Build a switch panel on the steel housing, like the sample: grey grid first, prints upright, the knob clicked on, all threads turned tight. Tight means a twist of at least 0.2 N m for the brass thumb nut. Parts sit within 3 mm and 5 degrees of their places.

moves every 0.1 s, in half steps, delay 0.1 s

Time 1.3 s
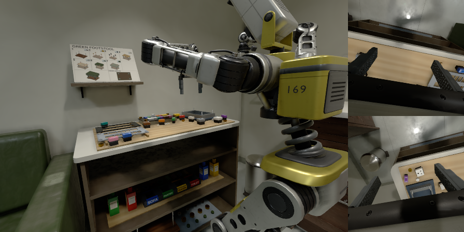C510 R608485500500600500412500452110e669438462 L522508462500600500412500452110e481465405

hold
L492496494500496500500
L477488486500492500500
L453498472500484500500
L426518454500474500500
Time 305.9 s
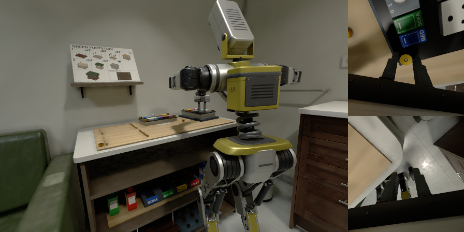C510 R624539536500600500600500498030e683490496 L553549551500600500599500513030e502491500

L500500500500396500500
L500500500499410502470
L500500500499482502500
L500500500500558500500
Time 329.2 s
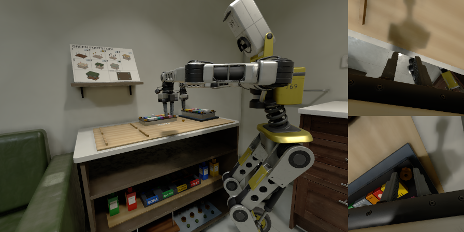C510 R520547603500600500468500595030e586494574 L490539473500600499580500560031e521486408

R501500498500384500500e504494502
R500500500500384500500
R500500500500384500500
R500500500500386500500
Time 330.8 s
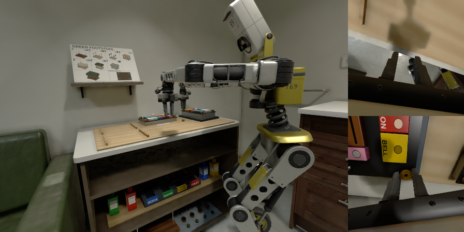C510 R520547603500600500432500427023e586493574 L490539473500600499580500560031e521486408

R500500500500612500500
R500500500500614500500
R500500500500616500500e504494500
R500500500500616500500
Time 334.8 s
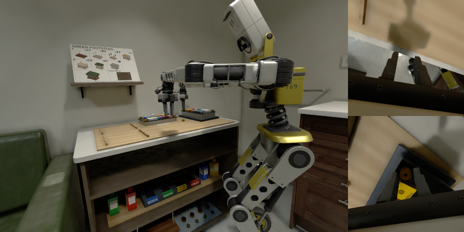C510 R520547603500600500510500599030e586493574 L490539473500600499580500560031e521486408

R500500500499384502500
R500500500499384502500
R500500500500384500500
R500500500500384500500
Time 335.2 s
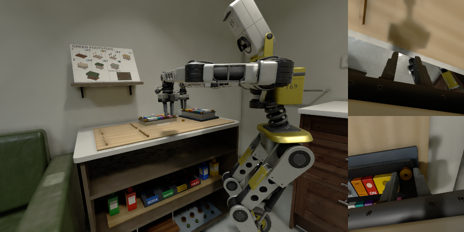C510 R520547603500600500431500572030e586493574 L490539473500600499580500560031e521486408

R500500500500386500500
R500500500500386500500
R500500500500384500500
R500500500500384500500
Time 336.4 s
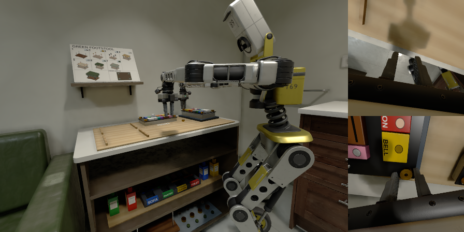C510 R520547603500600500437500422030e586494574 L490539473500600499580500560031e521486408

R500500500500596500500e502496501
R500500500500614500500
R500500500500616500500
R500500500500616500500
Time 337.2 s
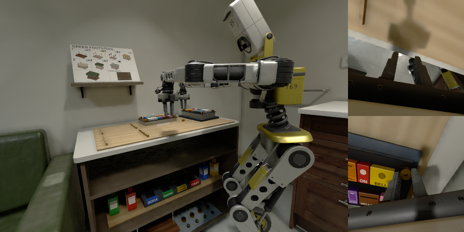C510 R520547603500600500420500559022e586494574 L490539473500600499580500560031e521486408

R500500500500616500500
R500500500500616500500
R500500500500616500500e497494501
R500500500500616500500
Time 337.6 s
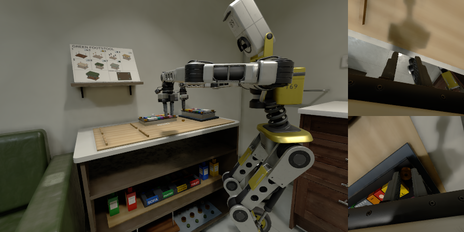C510 R520547603500600500493500600022e586494574 L490539473500600499580500560031e521486408

R500500500500616500500
R500500500500616500500
R500500500500616500500
R500500500500616500500
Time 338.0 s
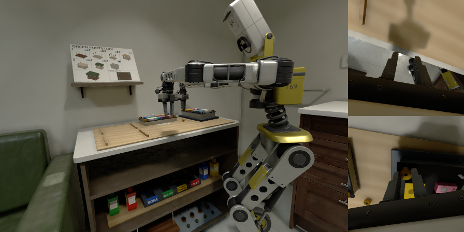C510 R520547603500600500571500570022e586493574 L490539473500600499580500560031e521486408

R500500500500616500500
R500498500500616500500
R500498500500616500500
R500498500500616500500
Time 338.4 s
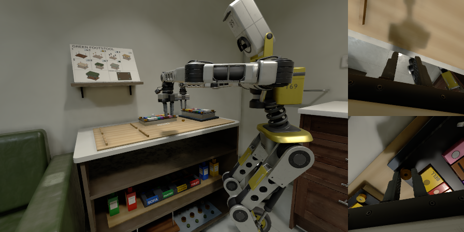C510 R520547603500600500600500492022e586494574 L490539473500600499580500560031e521486408

R500498500500616500500
R500498500500616500500
R500498500500616500500
R502498501500616500500
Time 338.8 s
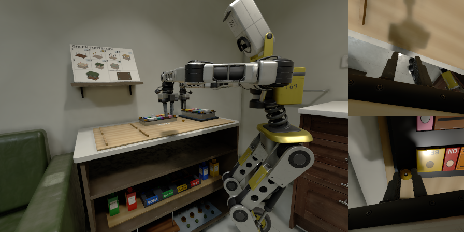C510 R520547603500600500559500419022e586494574 L490539473500600499580500560031e521486408

R502498501500602500510
R502498501500524500508e499492502
R500498500500438500500
R500500500500396500500
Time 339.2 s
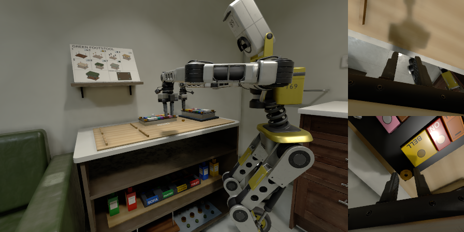C510 R520547603500600500515500401030e586494574 L490539473500600499580500560031e521486408

R500502500500390500500
R500500500500390500500
R500500500500390500500
R500500500500388500500
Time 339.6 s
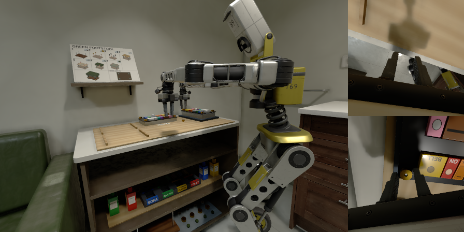C510 R520547603500600500586500450030e586494574 L490539473500600499580500560031e521486408

R500500500500388500500
R498500499500390500500
R498500499500390500500
R500500500502390501500
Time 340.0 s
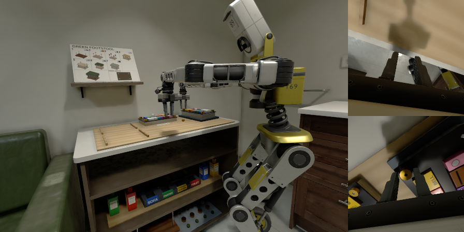C510 R520547603500600500598500519030e586494574 L490539473500600499580500560031e521486408

R500500500502390501500
R500500500500390500500
R500500500500388500500
R500500500500388500500
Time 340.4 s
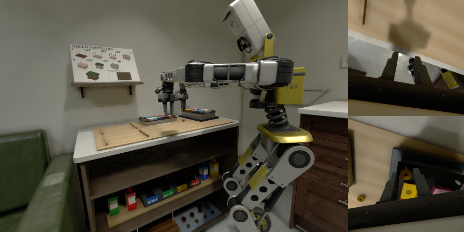C510 R520547603500600500544500590030e586494574 L490539473500600499580500560031e521486408

R502500501500398500500
R500500500500436500500
R500500500500476500500
hold
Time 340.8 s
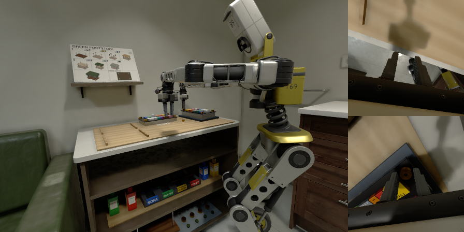C510 R520547603500600500485500599030e586494574 L490539473500600499580500560031e521486408

hold
R500500500500546500488
R500500500500592500500
R500500500500610500500
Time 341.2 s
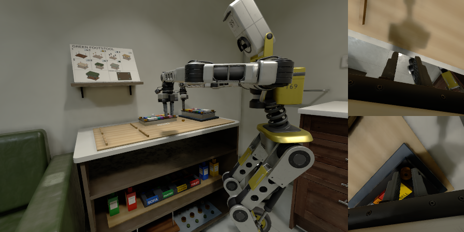C510 R520547603500600500508500600023e586494574 L490539473500600499580500560031e521486408

R500500500500610500500e502492501
R500500500500610500495
R499500502500610500500
R499500502500610500500
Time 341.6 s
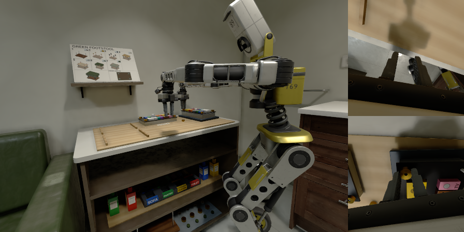C510 R520547603500600500578500563022e586493574 L490539473500600499580500560031e521486408

R499500502500612500500
R499500502500612500500
R499500502500610500500
R499500502500610500500
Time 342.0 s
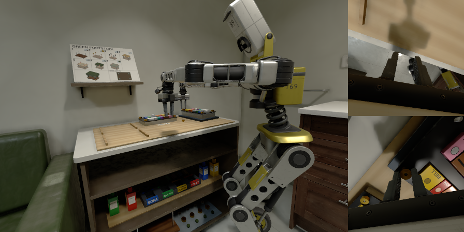C510 R520547603500600500600500495022e586493574 L490539473500600499580500560031e521486408

R501500503500610500500
R502500501500610500500
R502500501501612498500
R502500501501612498500
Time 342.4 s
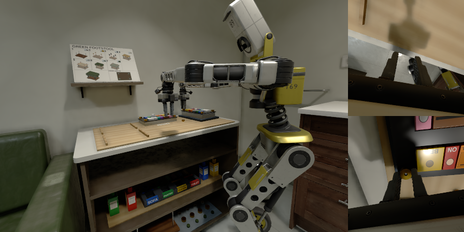C510 R520547603500600500557500418022e586494574 L490539473500600499580500560031e521486408

R502500501500596500510
R502500501500520500508
R502500501500440500500
R498500499500400500500
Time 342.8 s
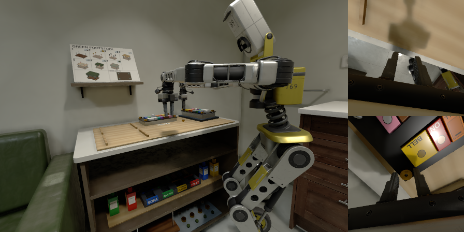C510 R520547603500600500522500403030e586494574 L490539473500600499580500560031e521486408

R498500499500392500500
R500500500500392500500
R500498500500392500500
R500498500500392500500
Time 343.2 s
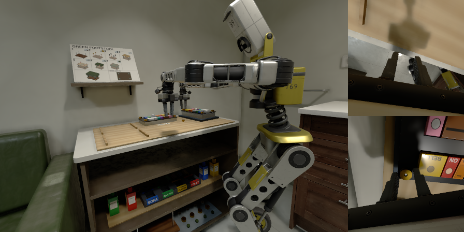C510 R520547603500600500585500448030e586494574 L490539473500600499580500560031e521486408

R498500499500392500500
R500502500500392500500
R500500500500392500500
R500500500500392500500
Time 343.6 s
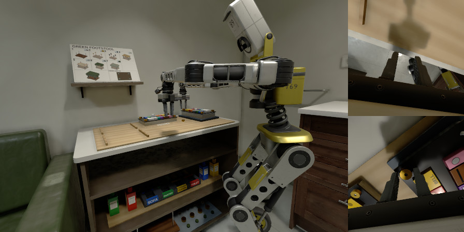C510 R520547603500600500597500525030e585494574 L490539473500600499580500560031e521486408

R500500500500392500500
R500504500499392502500
R500506500499392502500e501494503
R500508500500392500500
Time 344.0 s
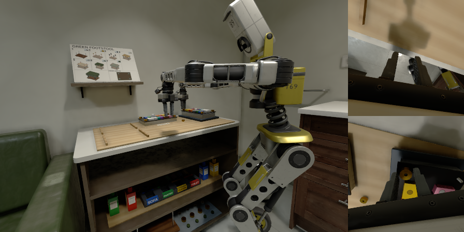C510 R520548603500600500549500587030e586494574 L490539473500600499580500560031e521486408

R500506500500400500500
R500506500500438500500
R500502500500478500500
R500500500500496500500
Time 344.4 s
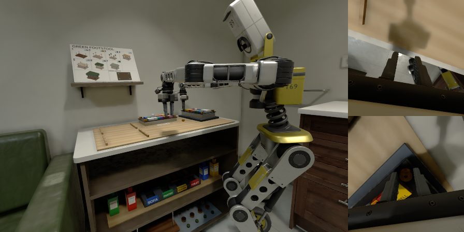C510 R520549603500600500493500600030e586494574 L490539473500600499580500560031e521486408

hold
hold
R500500500500548500470
R500500500500594500500
R500500500500610500500
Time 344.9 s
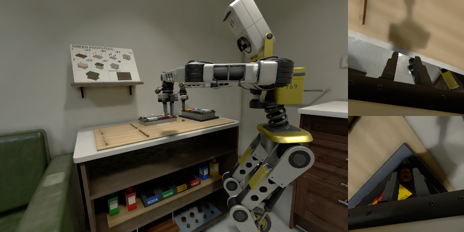C510 R520549603500600500506500600023e586494574 L490539473500600499580500560031e521486408

R500500500500612500500
R500500500500614500500
R500500500500614500500
R500500500500612500500
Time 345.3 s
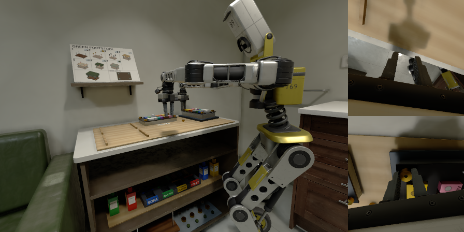C510 R520549603500600500578500563023e586494574 L490539473500600499580500560031e521486408

R500500500500596500510
R500500500500518500507
R500500500500432500500
R500500500500390500500
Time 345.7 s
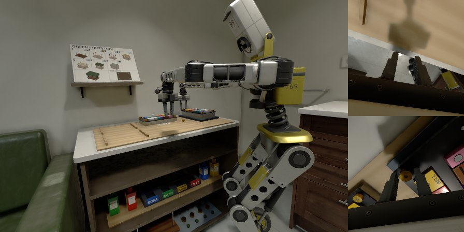C510 R520549603500600500599500513030e586495574 L490539473500600499580500560031e521486408

R500500500500382500500
R500500500500382500500
R500500500500382500500
R500498500502382501500
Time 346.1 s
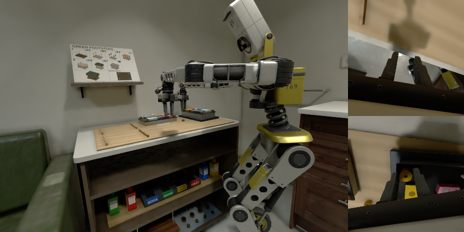C510 R520549603500600500565500576030e586495574 L490539473500600499580500560031e521486408

R500498500502398501470
R500500500500480500500
R500502500500566500500e497494501
R500500500500610500500
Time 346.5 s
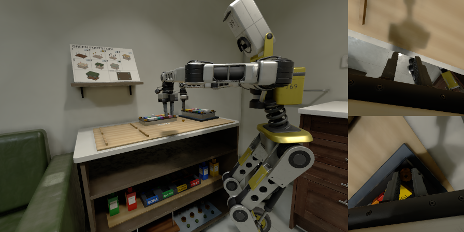C510 R520549603500600500502500600023e586495574 L490539473500600499580500560031e521486408

R500500500498618499500
R500500500500618500500
R500500500500618500500
R500500500500618500500
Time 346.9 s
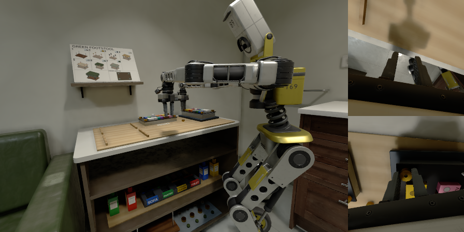C510 R520549603500600500575500566023e586494574 L490539473500600499580500560031e521486408

R500500500500604500510
R500500500500522500507
R500500500500432500500
R500500500500390500500
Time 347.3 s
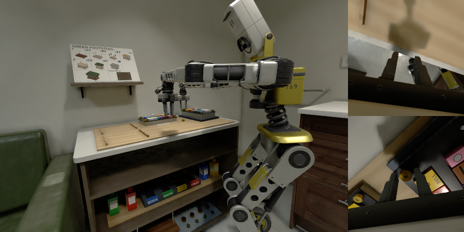C510 R520549603500600500599500513030e586494574 L490539473500600499580500560031e521486408

R500500500500382500500
R500500500500382500500
R500500500500382500500
R500500500500382500500
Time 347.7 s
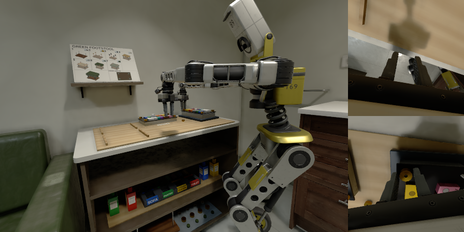C510 R520549603500600500557500583030e586494574 L490539473500600499580500560031e521486408

R500500500500398500470
R500500500500478500500
R500500500499566502500
R500500500499610502500
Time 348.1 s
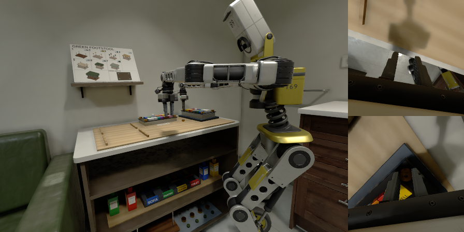C510 R520549603500600500501500600024e586494574 L490539473500600499580500560031e521486408

R500500500500618500500e500494500
R500500500498620499500
R500500500500620500500
R500500500500618500500
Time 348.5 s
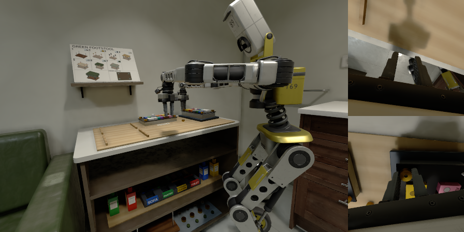C510 R520549603500600500576500565024e586494574 L490539473500600500580500560031e521486408

R500500500500602500510
R500500500500520500506
R500500500500432500500
R500500500500390500500
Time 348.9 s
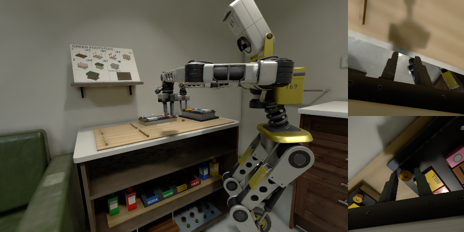C510 R520549603500600500599500513029e586494574 L490539473500600499580500560031e521486408

R500500500500382500500
R500500500500382500500
R500500500500382500500
R500500500500382500500
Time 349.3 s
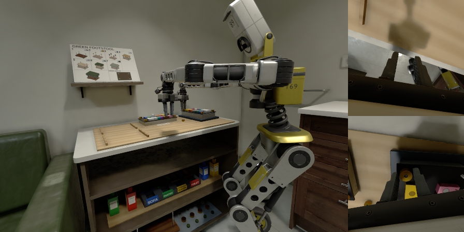C510 R520549603500600500556500583030e586494574 L490539473500600499580500560031e521486408

R500500500500398500470
R500500500500480500500
R500500500500568500500
R500500500500610500500
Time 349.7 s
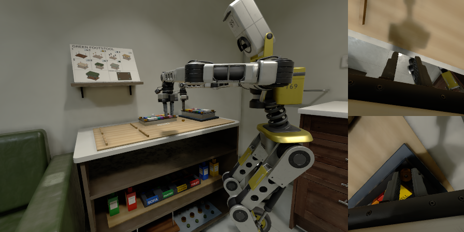C510 R520549603500600500502500600023e586494574 L490539473500600499580500560031e521486408

R500500500500618500500
R500500500500618500500e500496500
R500500500500618500500
R500500500500618500500
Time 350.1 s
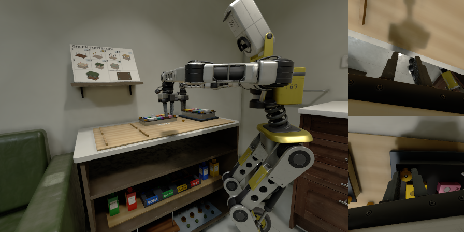C510 R520549603500600500576500565023e586494574 L490539473500600499580500560031e521486408

R500500500500610500500
R500500500500570500500
hold
R500500500500504500500
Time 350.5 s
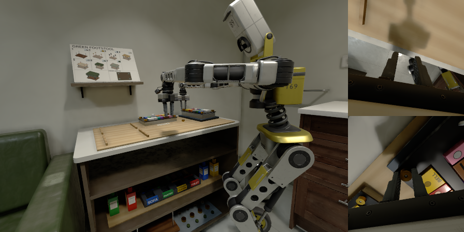C510 R520549603500600500600500498023e586494574 L490539473500600499580500560031e521486408

hold
R500500500500492500510
R500500500500450500507
R500500500500408500500
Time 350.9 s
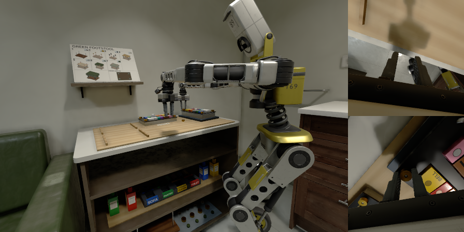C510 R520549603500600500600500498032e586494574 L490539473500600499580500560031e521486408

R500500500500386500500
R500500500500382500500
R500500500500382500500
R500500500500382500500
